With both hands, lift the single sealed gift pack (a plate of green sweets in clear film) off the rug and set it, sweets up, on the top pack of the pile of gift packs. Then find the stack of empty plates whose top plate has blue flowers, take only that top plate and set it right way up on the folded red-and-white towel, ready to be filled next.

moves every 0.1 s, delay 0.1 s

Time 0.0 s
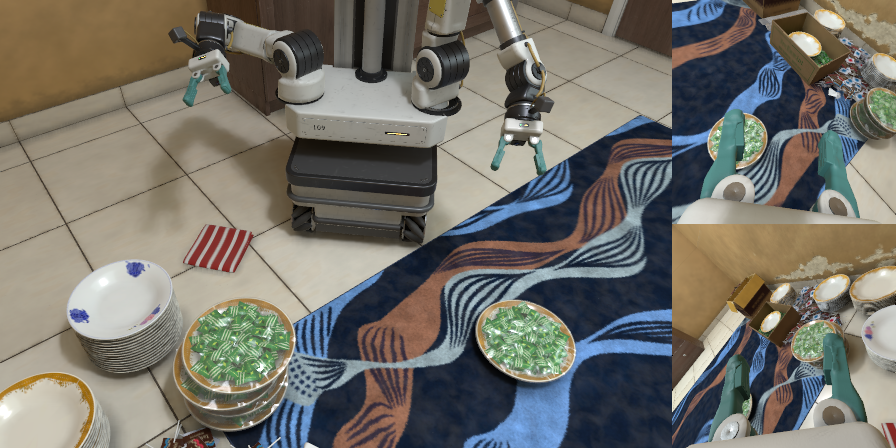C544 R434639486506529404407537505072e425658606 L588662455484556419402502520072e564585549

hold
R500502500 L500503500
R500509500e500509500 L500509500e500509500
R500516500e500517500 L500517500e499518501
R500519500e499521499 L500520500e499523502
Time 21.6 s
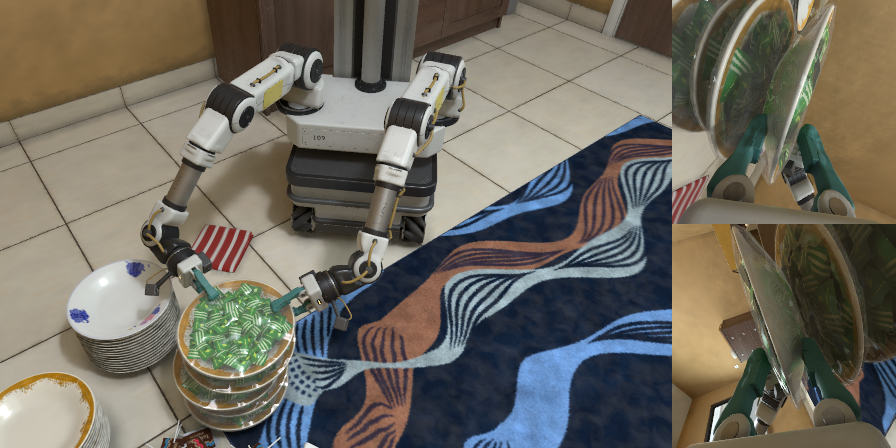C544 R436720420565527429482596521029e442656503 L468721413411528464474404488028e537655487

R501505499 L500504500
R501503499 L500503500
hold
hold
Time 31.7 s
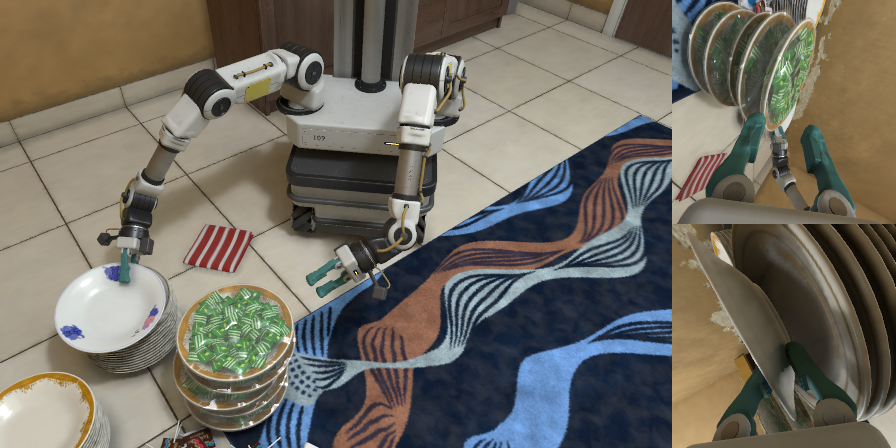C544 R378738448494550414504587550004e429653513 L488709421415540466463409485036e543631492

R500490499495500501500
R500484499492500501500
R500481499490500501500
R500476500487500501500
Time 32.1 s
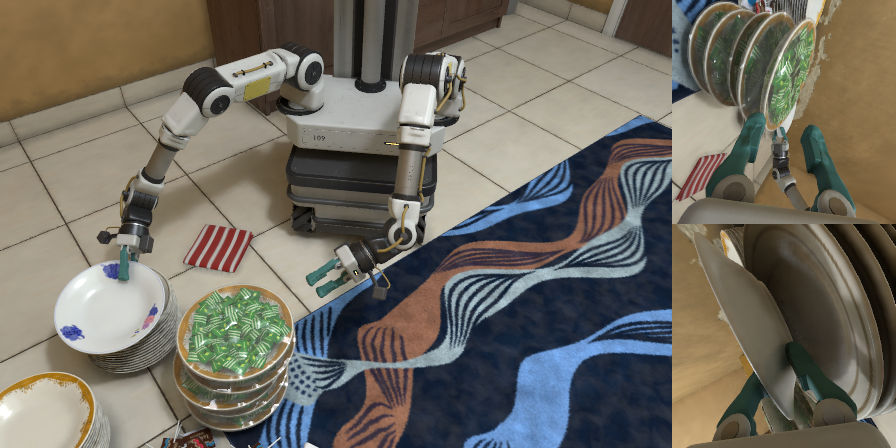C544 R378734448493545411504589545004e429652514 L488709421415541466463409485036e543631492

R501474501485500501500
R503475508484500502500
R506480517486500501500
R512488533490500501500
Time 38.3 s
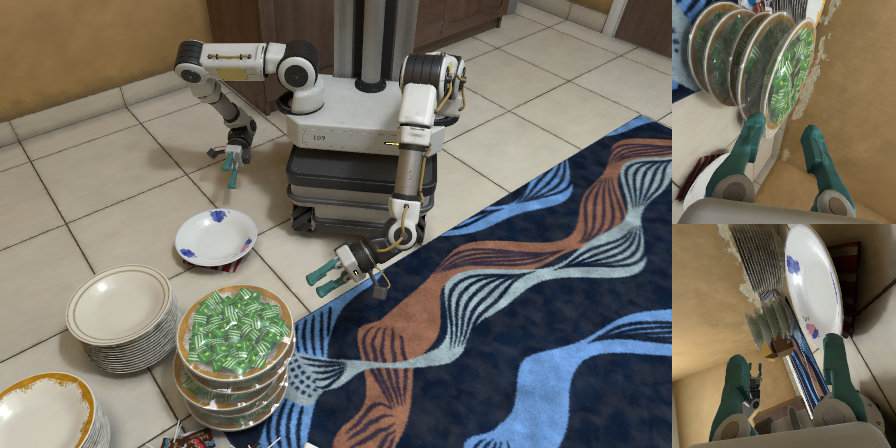C544 R422744551487525404504597524072e409661569 L488709421415540466463409485036e543631491

hold
hold
hold
hold
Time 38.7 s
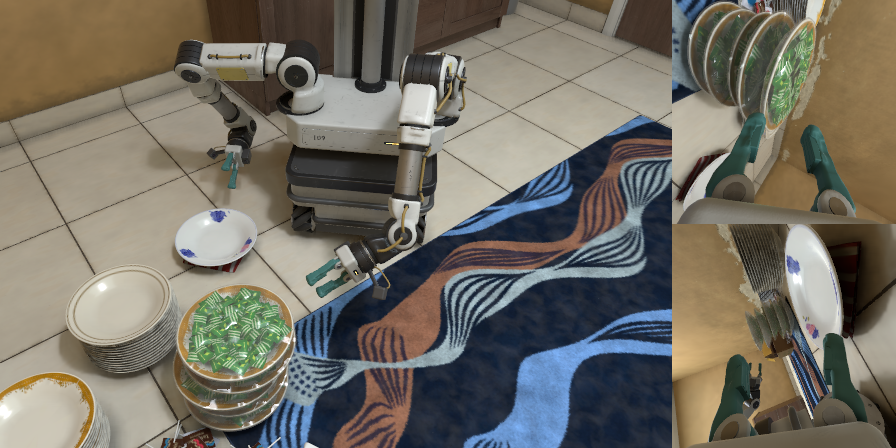C544 R422744551487525404504597524072e409661569 L488709421415540466463409485036e543631491

done
